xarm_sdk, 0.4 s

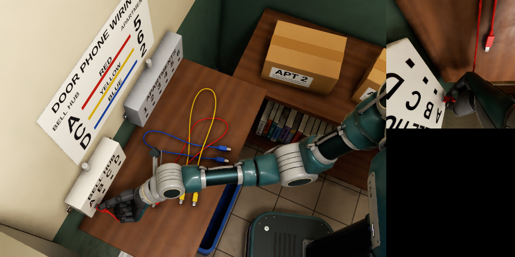R 693 17 102, 94 34 -1, -6 13 -99, 2, tips 10 33 125, 18 55 127, 6 45 63, -10 43 56, -22 42 51. Base. Camera 413 198 1112, 6 -40 -91, -99 -13 -1
arm.set_servo_cartesian([693.0, 17.0, 101.7, -90.7, 8.0, -70.1])
arm.set_gripper_position(14)
arm.move_thumb(10.1, 33.2, 124.8)
arm.move_index(17.5, 54.7, 126.6)
arm.move_middle(6.3, 44.8, 62.6)
arm.move_ring(-9.9, 43.0, 55.9)
arm.move_little(-21.7, 41.5, 51.1)
base.move(0.0, 0.0, 0.0)

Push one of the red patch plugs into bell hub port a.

arm.set_servo_cartesian([702.4, 13.7, 106.4, -91.3, 8.5, -70.1])
arm.set_gripper_position(0)
arm.move_thumb(18.1, 65.2, 111.8)
arm.move_index(21.9, 23.8, 111.7)
arm.move_middle(6.3, 44.3, 63.3)
arm.move_ring(-10.0, 43.3, 55.7)
arm.move_little(-21.4, 41.5, 51.1)
base.move(0.1, 0.0, 0.0)
